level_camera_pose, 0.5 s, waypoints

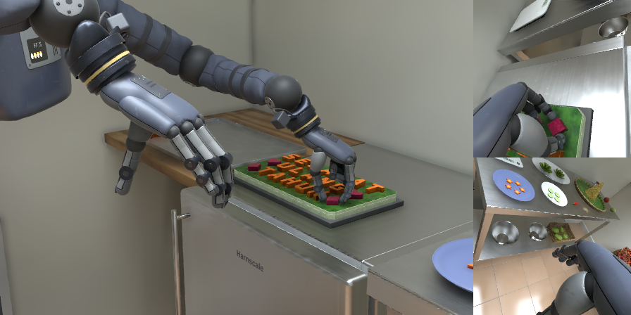R -77 259 713, 0 100 0, 98 0 -21, 96, tips 15 -12 123, 21 106 124, 4 106 125, -13 107 122, -28 104 102. L 181 467 1229, 0 100 0, -96 0 29, 14, tips 15 -27 124, 15 -66 126, 7 -45 63, -10 -43 56, -22 -42 50. Base. Camera 510, 0 30 95, 100 2 0
R481565428500600500598500479096t500500500i500500500m500500500r500500500l500500500 L545617557500600500404500529014t500500500i500500500m500500500r500500500l500500500 B500500500

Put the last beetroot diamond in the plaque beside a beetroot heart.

L545606560500600500407500536015t500501500i500498500m500500507r500502508l500502504
